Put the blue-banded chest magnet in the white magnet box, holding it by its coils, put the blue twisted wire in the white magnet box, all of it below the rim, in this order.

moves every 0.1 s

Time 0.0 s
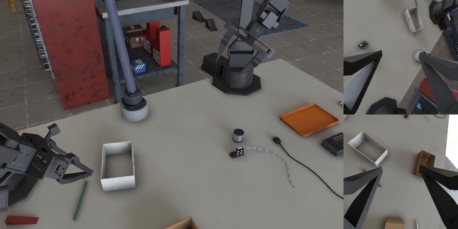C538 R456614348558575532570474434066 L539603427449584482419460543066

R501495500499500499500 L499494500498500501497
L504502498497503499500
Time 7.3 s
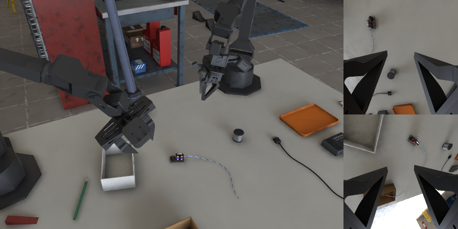C538 R484630380537591515573461556047 L528633439485598485508517598048

R537513541477459501500 L527480553490500497500
R537513542478459503497 L521485542492500498500
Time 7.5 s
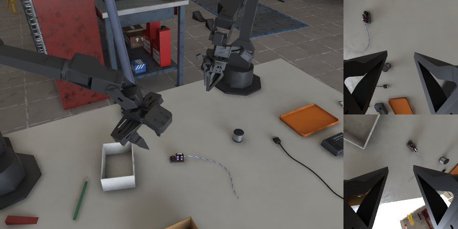C538 R491633387533594511554472579042 L533631449488597479508522597048

R537514542479459504500 L514489527494501499500
R537515541480459504500 L508491515496500500503
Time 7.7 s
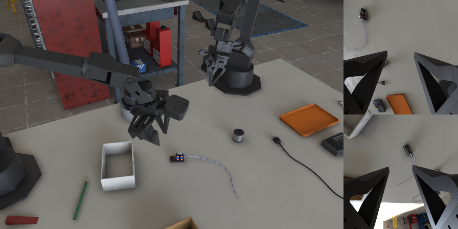C538 R496636394528596507536483592041 L535630453489597477508524597048

R536523535482462503500 L503493507
R533531529485466502497
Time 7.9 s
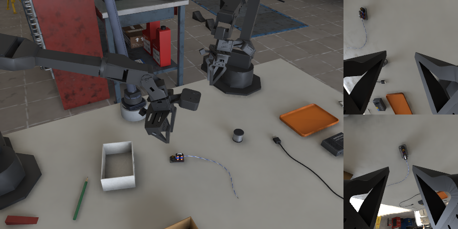C538 R501640399525597503516493598039 L536630454489597477508524597051

R526533518489475502500
R518530510493484501500
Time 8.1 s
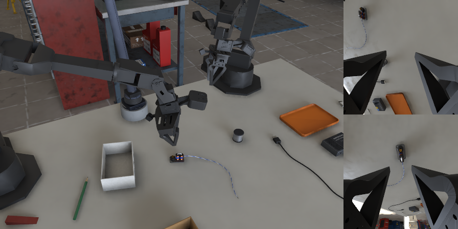C538 R504647402522598500502499600038 L536630454490597477508524597051

R512518504
hold
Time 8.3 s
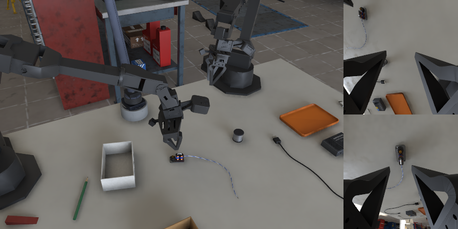C538 R505651402521598499498501600038 L536630454490597477508524597051

hold
hold
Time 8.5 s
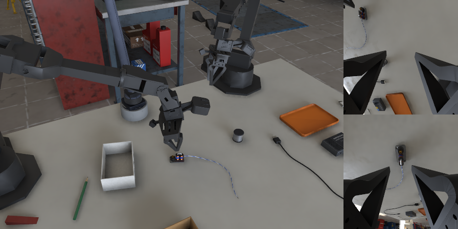C538 R505651402521598499498501600038 L536630454490597477508524597051

R506502502500499498496
R506511502499500499492
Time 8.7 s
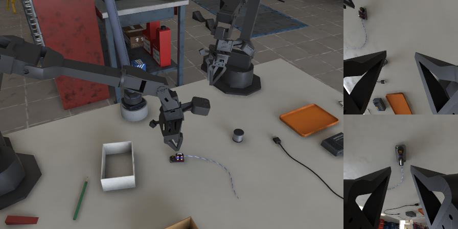C538 R506652402521598499498501600031 L536630454490597477508524597051

R507520502
R507524502499501499500
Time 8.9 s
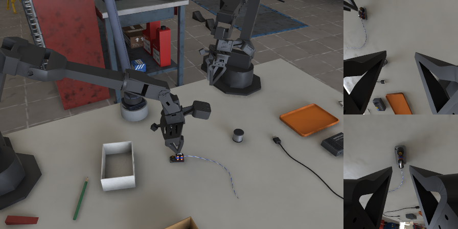C538 R506656402521598498498502600030 L536630454490597477508524597051

R507524502
R506522501
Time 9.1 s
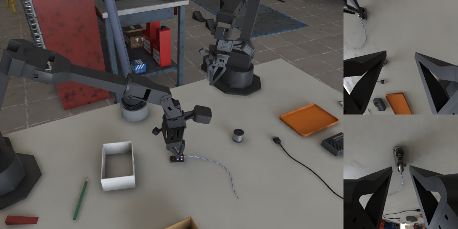C538 R507660402521598498499502600030 L536630454490597477508524597051

R504515501
R503507500500500499497
